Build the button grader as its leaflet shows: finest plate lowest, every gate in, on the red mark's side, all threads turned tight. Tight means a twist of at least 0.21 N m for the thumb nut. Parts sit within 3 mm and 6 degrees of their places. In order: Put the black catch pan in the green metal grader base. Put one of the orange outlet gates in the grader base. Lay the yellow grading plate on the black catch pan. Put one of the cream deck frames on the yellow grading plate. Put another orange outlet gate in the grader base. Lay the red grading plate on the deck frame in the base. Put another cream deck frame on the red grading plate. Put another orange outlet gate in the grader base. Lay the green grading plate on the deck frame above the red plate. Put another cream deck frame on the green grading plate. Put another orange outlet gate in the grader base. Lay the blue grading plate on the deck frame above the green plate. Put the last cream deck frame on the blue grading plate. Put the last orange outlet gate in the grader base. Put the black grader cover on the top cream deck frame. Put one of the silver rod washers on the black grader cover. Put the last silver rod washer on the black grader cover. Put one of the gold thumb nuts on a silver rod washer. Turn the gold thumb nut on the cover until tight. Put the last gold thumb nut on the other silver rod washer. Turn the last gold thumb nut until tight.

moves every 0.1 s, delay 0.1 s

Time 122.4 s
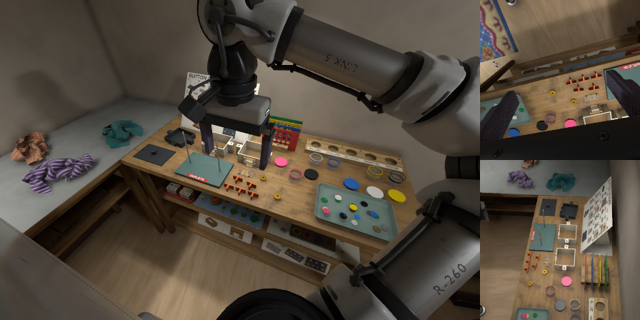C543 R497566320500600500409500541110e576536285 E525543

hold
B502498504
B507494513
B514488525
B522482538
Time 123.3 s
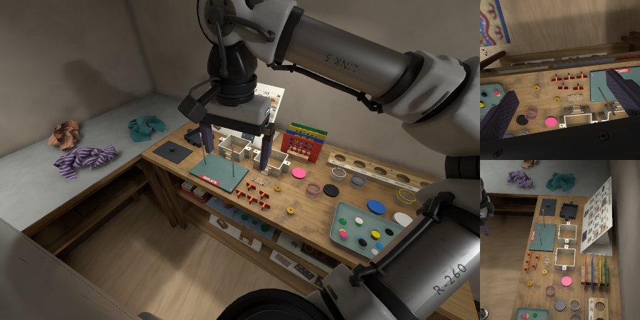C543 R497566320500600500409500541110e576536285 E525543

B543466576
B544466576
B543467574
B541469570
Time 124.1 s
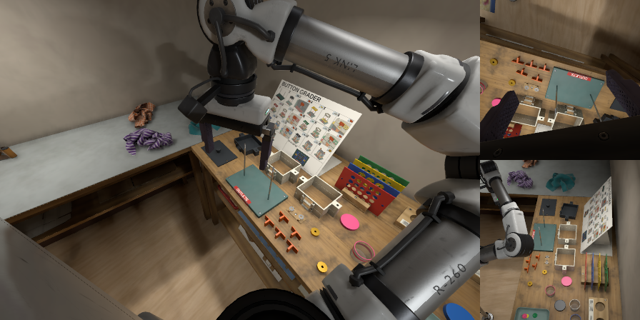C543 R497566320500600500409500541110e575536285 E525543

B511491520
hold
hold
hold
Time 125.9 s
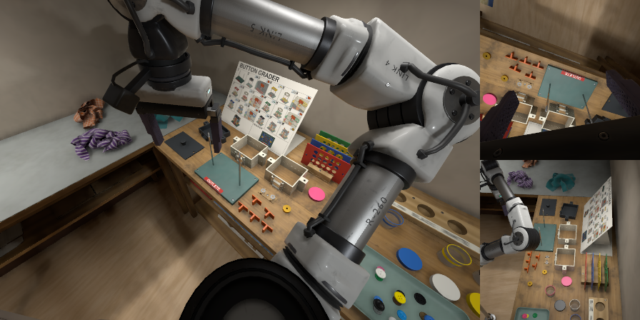C547 R474565317500600500401500516110e559535303 E510547

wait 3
R498499499500500501500
R495497498499501503500e499504504
R491494497499502505500e498507508
R488491497498502507500e496509510
R485488495497502509500e495511512
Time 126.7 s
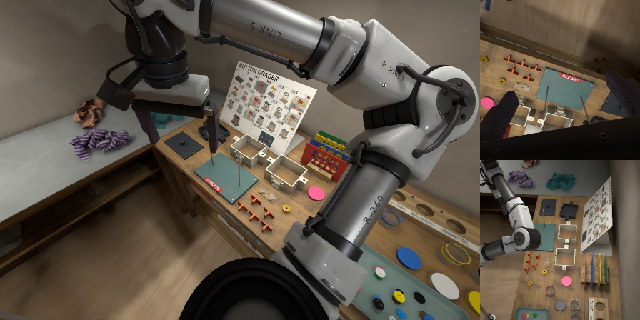C547 R471563316495600499402495518110e558537306 E510547

R482486493496503510500e493514515
R480483491495504512500e491517518
R479479490493505514500e490520520
R479475488490505515500e487523522
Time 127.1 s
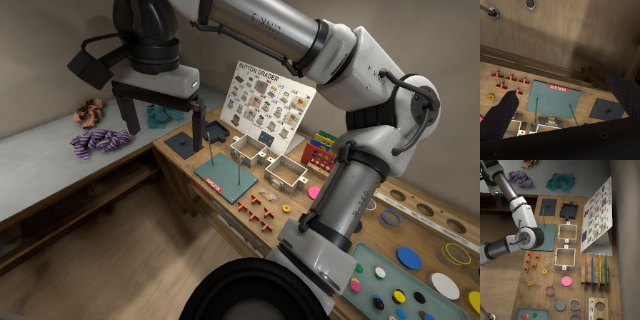C547 R464556313479598493405481523110e554544313 E510547

R479473486487505516500e484526524
R480470486485505517500e481530525
R483466486481505517500e476532526
R487463486477505516500e474535525
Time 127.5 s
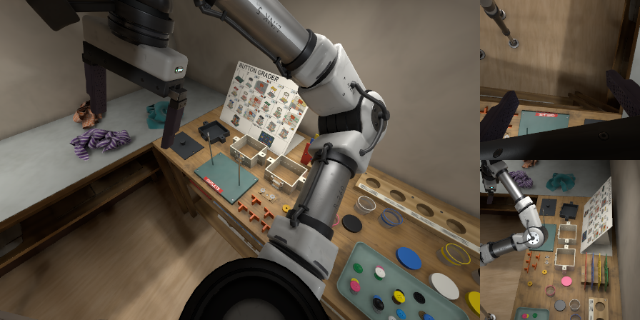C547 R456546308459589480412467534110e549552320 E510547

R491461487474503515500e468537525
R496461489471501514500e463541524
R501461492468498512500e460542521
R507463494467495510500e455541518
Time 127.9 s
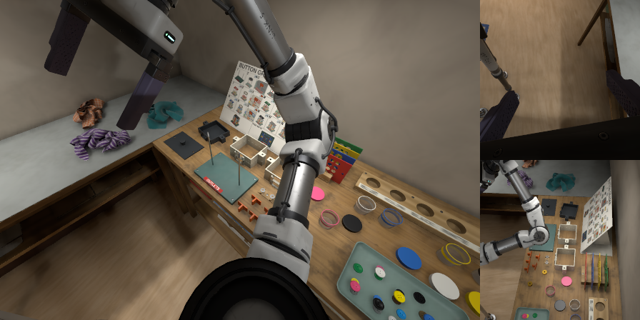C547 R452528302439561450422466553110e532571333 E510547

R513467495470489507500e452538514
R518473495475484507500e448534510
R523480494481479507500e448530506
R527484491489474510500e445519503
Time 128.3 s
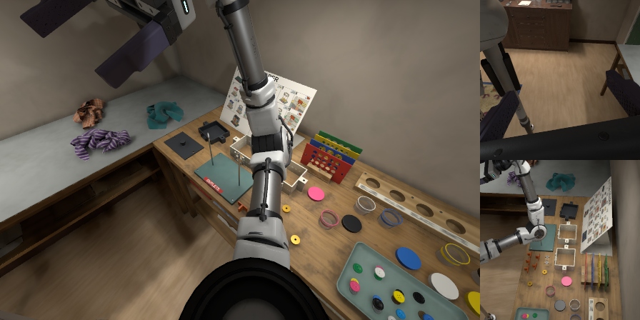C547 R458515300446529421416479550110e511585337 E510547

R531490487497471514500e444512500
R535496485504470518500e440506496
R538502485508472523500e442500493
R538507486510475527500e442497489
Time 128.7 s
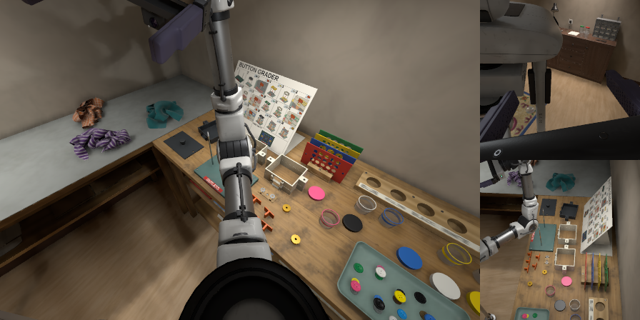C547 R472511295477518405409462515110e488589336 E510547

R538512488510480529500e444495486
R537515491509484528500e446492483
R538518495506486525500e448490480
R543522500504484519500e451486478
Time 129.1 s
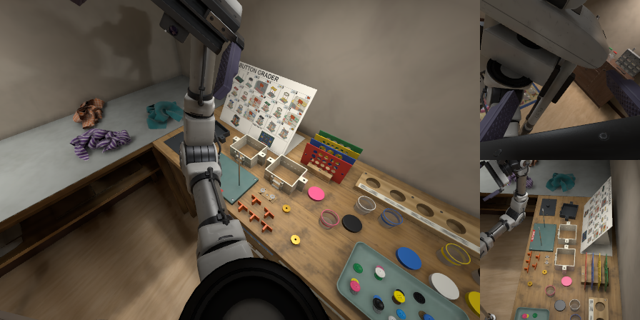C547 R487516291494524403431429487110e465586329 E510547

R551527509505481510500e456482477
R557532519508478499500e461477477
R554536528513478492500e469474479
R546538536518480489500e474474480
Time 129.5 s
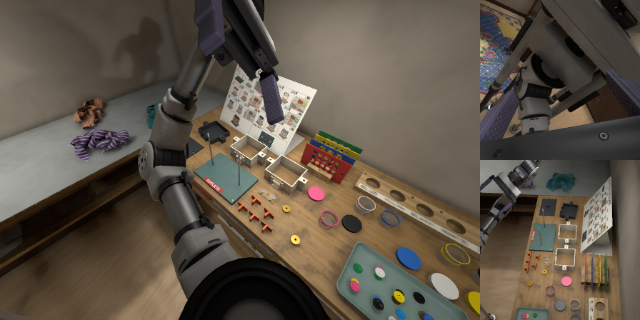C547 R509528297518531407444425464110e450579320 E510547

R537538542522483489500e482474484
R528539545525487491500e484474484
R518541548527490493500e486477485
R508540551528493495500e487476484
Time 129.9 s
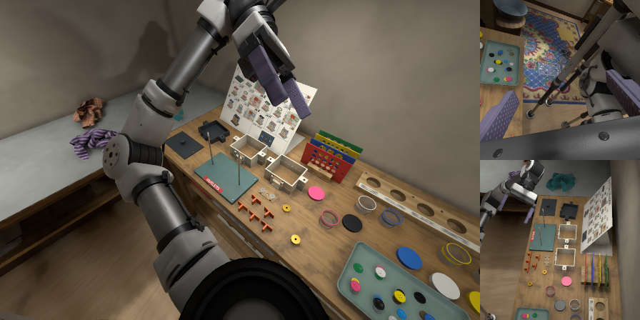C547 R523544314542552426445450433110e443569313 E510547

R499540552528495498500e489479485
R490538551527498501500e491480486
R483536549527501503500e491482486
R476533547525503506500e493482487
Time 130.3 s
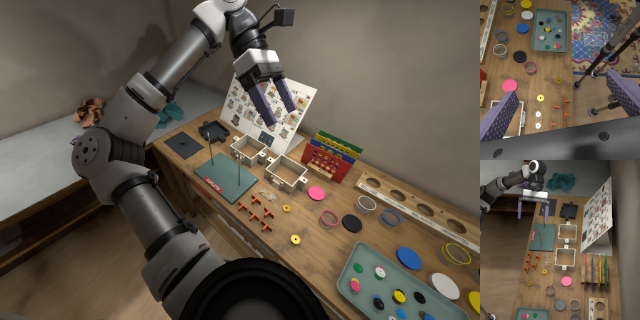C547 R522558333548572450448477418110e439563309 E510547

R471531544523504508500e494484488
R467528540521506509500e494486488
R464525536519507510500e495486489
R463521532517508511500e496486489
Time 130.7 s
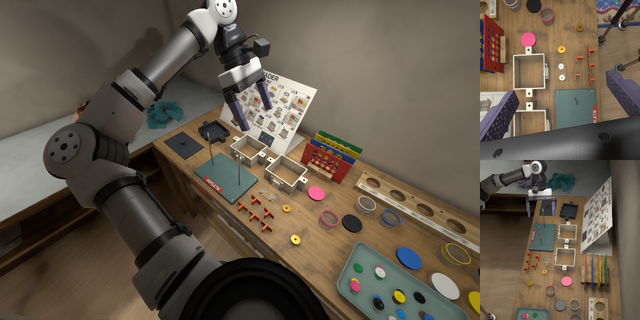C547 R508573354537590476443501418110e436556303 E510547

R463518528514509511500e496488489
R463515525512509511500e497490491
R464513521510508511500e497491492
R466511517508508510500e498491493
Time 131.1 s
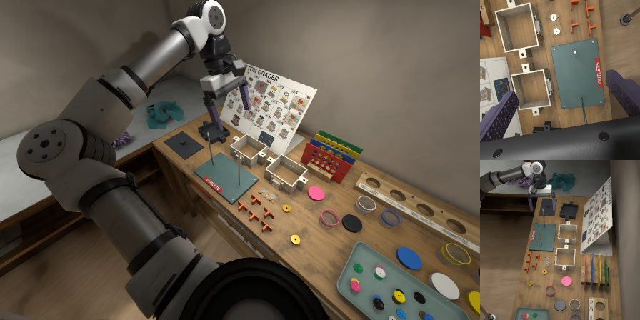C547 R493581365521597490433507426110e434552299 E510547

R469509514507507510500e498492493
R472508512506506509500e498495494
R476506510504505508500e499496496
R480504508503505506500e499496497
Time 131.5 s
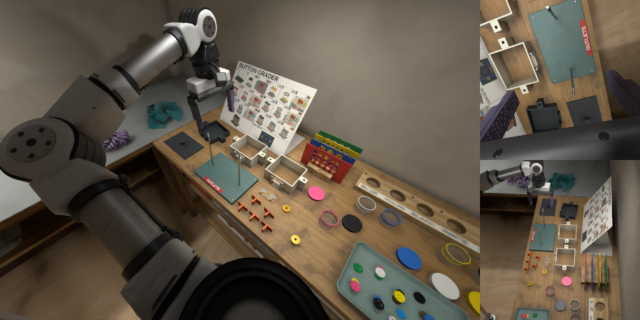C547 R480585371507600497425503434110e433550296 E510547

R484503505502504505500
R488502503501502504500
R493501502501501502500
hold
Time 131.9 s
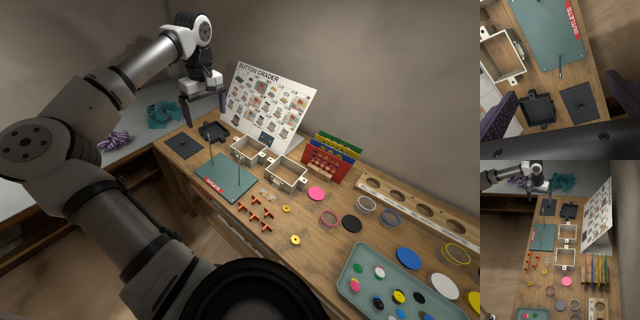C547 R474586373500600499422500437110e433549296 E510547

hold
R500500500
hold
R500501501500500500460
R499506506500500500460
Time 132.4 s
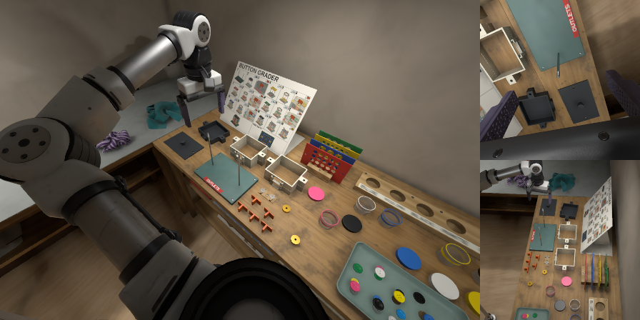C547 R473587373500600500422500438110e433550295 E510547

R497514513500500500460
R493527525
R490539536500500501460
R489546543500500501460
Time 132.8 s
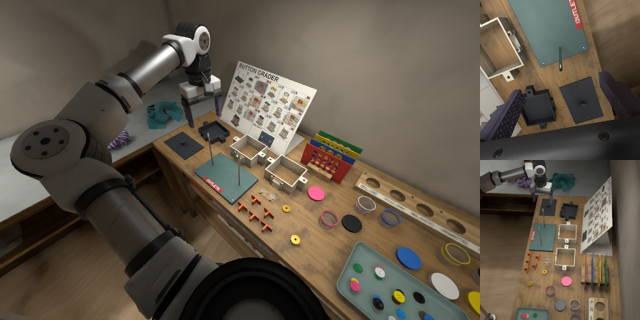C547 R471594381500600500422500438087e434553299 E510547

R489548545501501501460
R489548545501501500463
R489547545
R489548545501500501500
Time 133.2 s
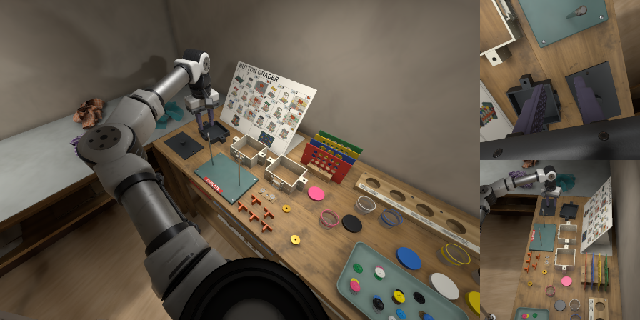C547 R466617401500600499421500438028e445566315 E510547

R489547544
R491541534
R494532521
R497521510
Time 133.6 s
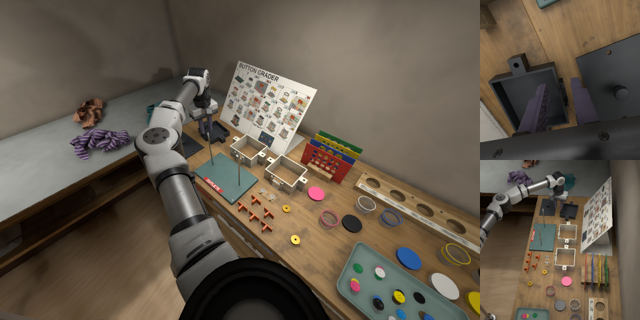C547 R462634415500600499421499438028e458575325 E510547

R498513506
R499506503
R500503502
hold
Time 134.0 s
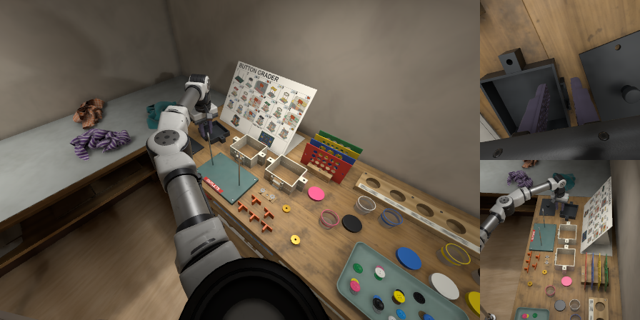C547 R462638417499600500421499438028e460577326 E510547

hold
hold
R502506499
R503512499500499499500
R503517499
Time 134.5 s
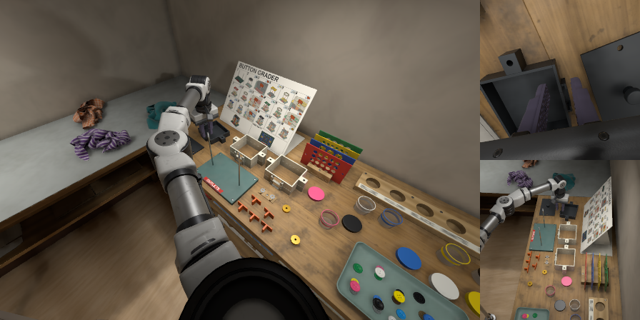C547 R463640417500600500422500438028e460579326 E510547

R502518500
R502518500
R501516500
R500509500
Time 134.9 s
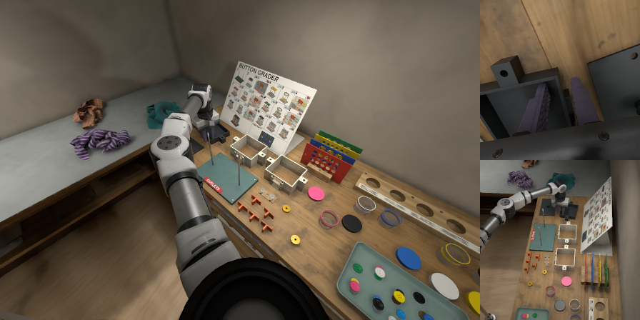C547 R463647417500600500422500438028e460582326 E510547

hold
R500500500
R500500500501500500472
hold
R500500500500500500500
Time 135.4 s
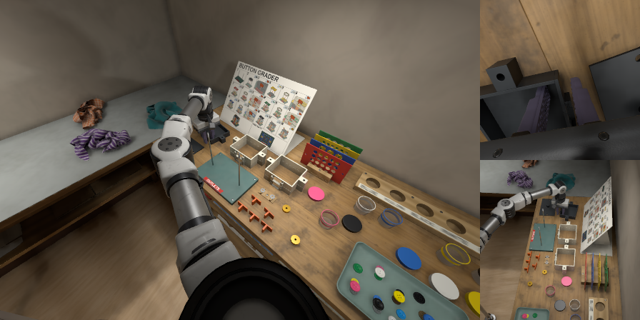C547 R463648417500600501422500438028e460583326 E510547

R500500500
hold
hold
hold
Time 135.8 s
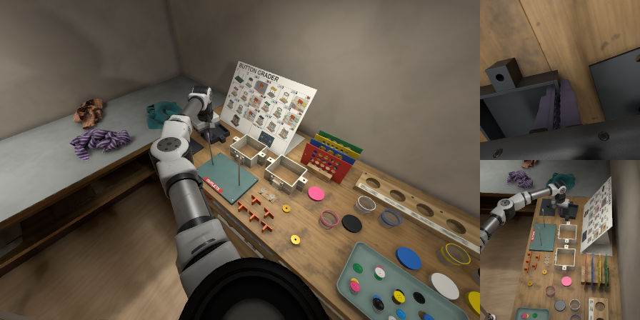C547 R463648417500600501422501438004e460583326 E510547

hold
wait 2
R500489500
R501476499
R504461493500499500500
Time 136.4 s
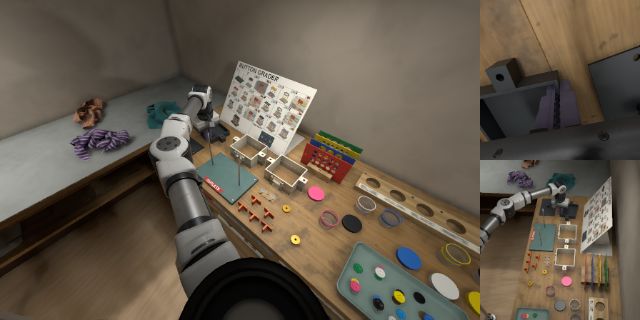C547 R463646416500600500422500438004e460582326 E510547

R509453485500498500500
R516452472500497499500
R523456461500497499500
R526459454500497500500
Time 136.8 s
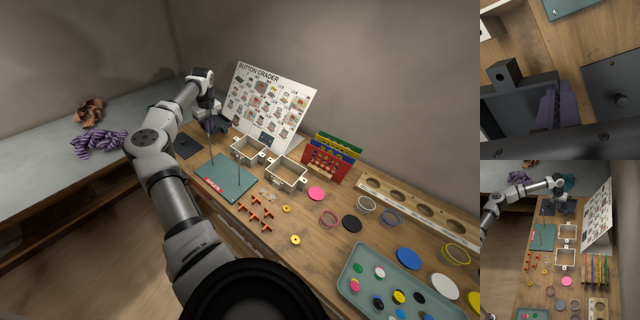C547 R470625406500600501424501435004e448570318 E510547

R527459453500497500500
R528460454499496499500
R527460454499496499500
R527460454499497499500
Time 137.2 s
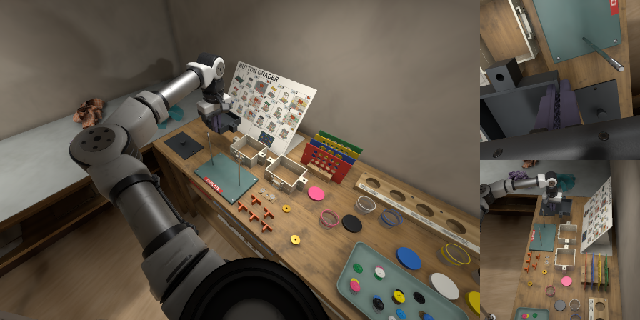C547 R481608387500600501428501431004e439560307 E510547

R527459454500497500500
R527459455500497500500
R526464457499497499500
R518482470499498499500
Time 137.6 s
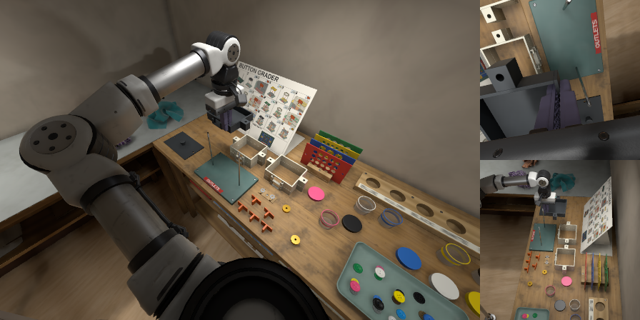C547 R492592368500600501431501428004e436550299 E510547

R509500485
R503507495
R501505498
R501502499
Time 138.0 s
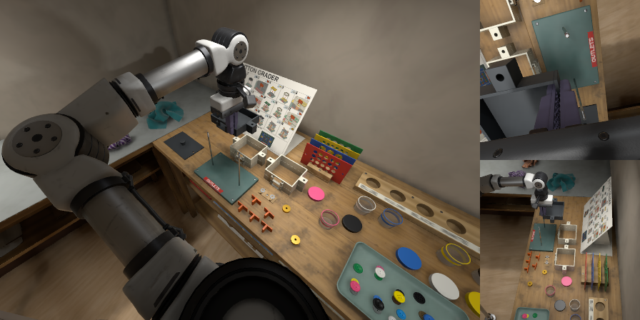C547 R494593364500600500431500428004e435550298 E510547

hold
hold
hold
R497501495
R493502489
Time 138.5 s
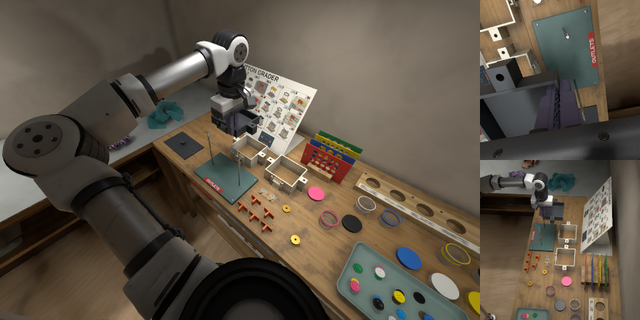C547 R494593364500600500431500428004e434550298 E510547

R488504482501499500500
R485505476
R483506472
R483507472
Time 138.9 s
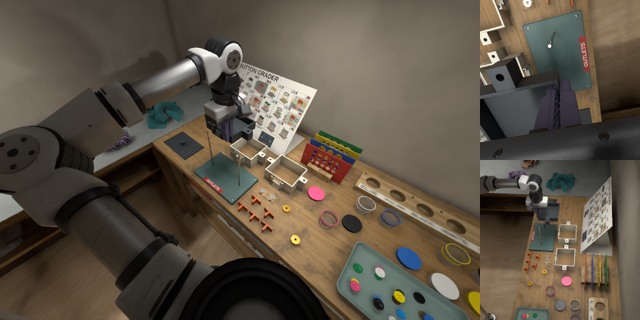C547 R489595355500600501432501427004e428552288 E510547

R487509480
R493509489
R497507495
R498505497
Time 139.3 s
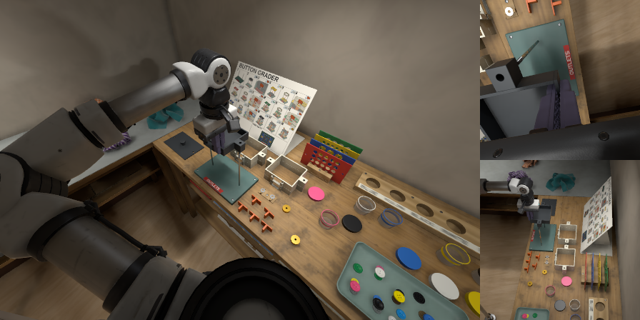C547 R485599348500600501432501427004e424554282 E510547

hold
hold
hold
R500501500
R500503500
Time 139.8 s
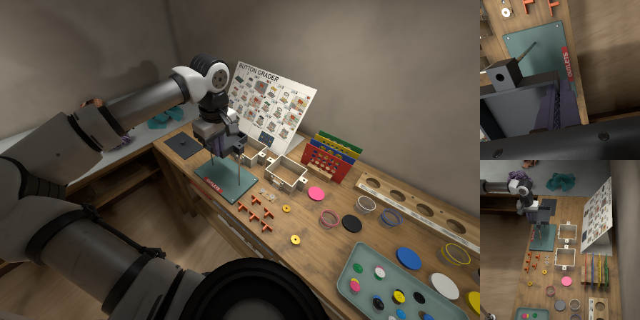C547 R484600347500600501432501427004e424555282 E510547

R500505500500500499500
R500506500
R500505500
hold
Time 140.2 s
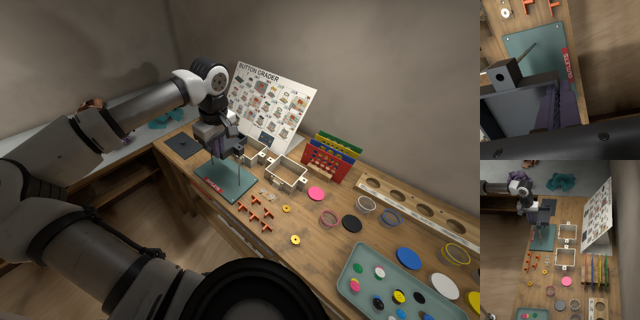C547 R484602347501600501432501427004e423556282 E510547

R500500500
hold
hold
R500508500
R500518500
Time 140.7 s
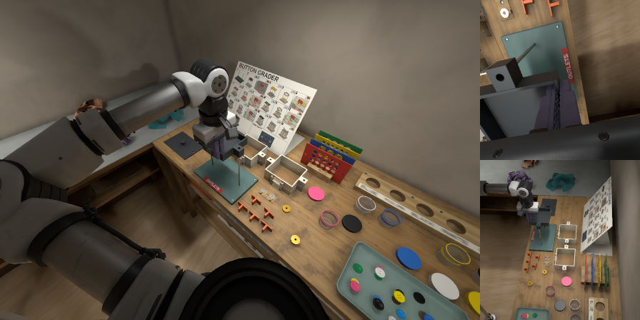C547 R484604347501600501432501427004e423557282 E510547

R500533500
R500543500
R500550500
R500551500
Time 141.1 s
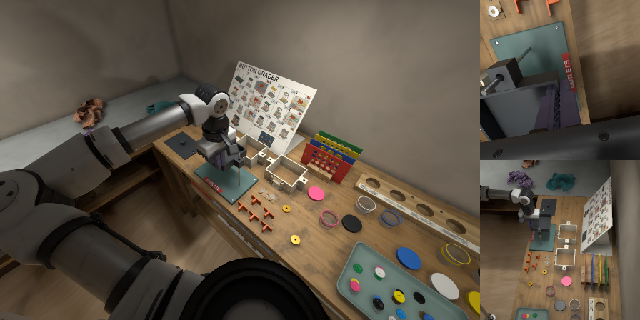C547 R484620348501600501432501427004e421565282 E510547

R500551500
R500548500
R500539500
R500527500
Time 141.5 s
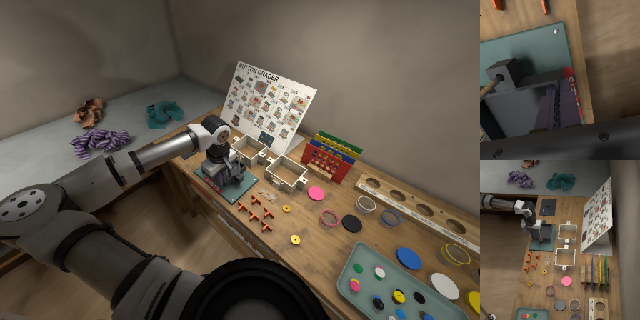C547 R484640348501600501432501427004e421574283 E510547

R500513500
hold
hold
R499500500500500500515
hold
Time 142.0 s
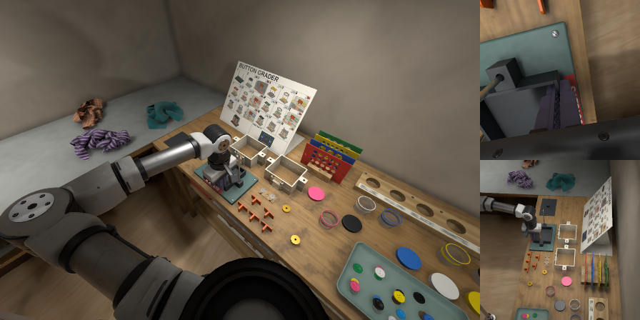C547 R484644348501600501432501427004e421576283 E510547

hold
hold
hold
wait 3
R501489500
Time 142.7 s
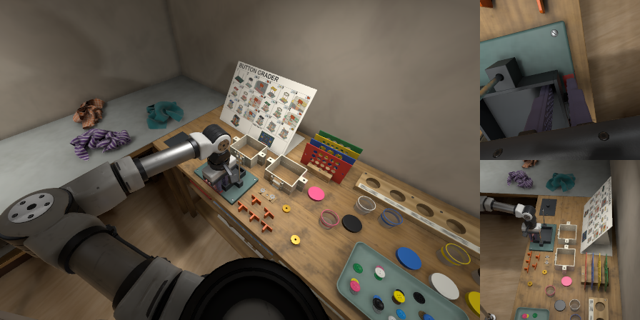C547 R484644348501600501432501427019e421576283 E510547

R501478500500498500524
R500472499500487500500
R502473497500474500500
R507481491500464500500
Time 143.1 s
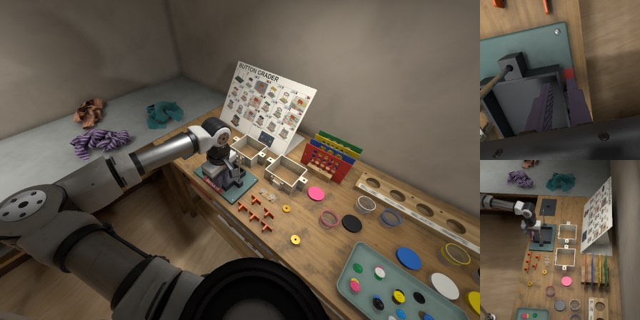C547 R484635347501600501441501419019e421570283 E510547

R512491483500459500500
R516498479500458500500
R517501477500458500500
R518502476500457499500
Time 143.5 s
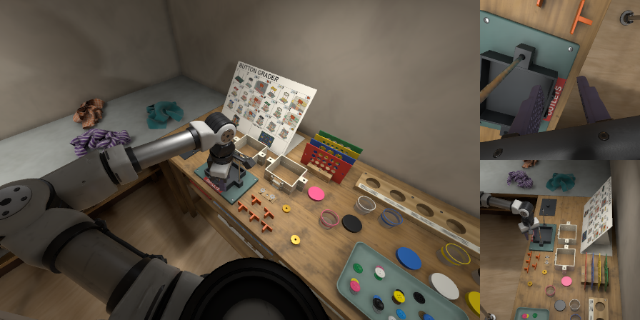C547 R490631340500600501495501400043e421566282 E510547

R518501476500457499500
R518501476500457499500
R517503477500460500500
R512508484500471500500
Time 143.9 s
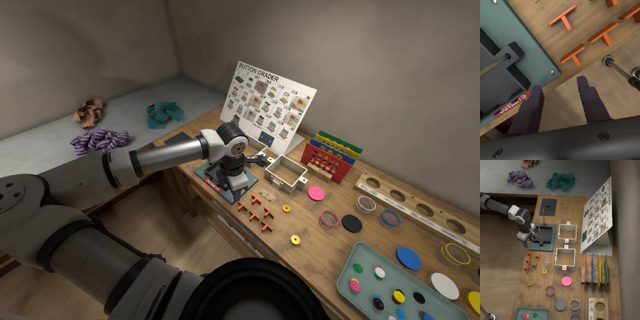C547 R496632331501600501548501412043e421564281 E510547

R506512491499484500500
R503511496499492499500
R502507498500496499500
R501504499
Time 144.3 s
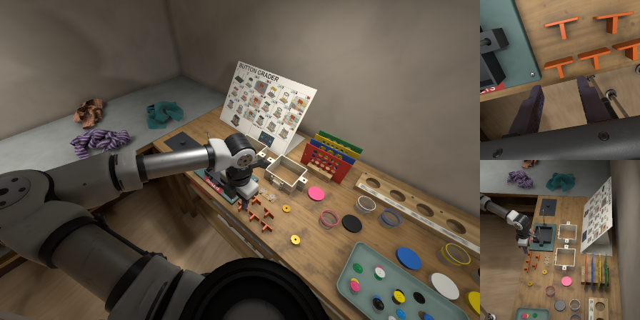C547 R500636326501600500572500431043e422564283 E510547

hold
hold
hold
R500506500500499500483
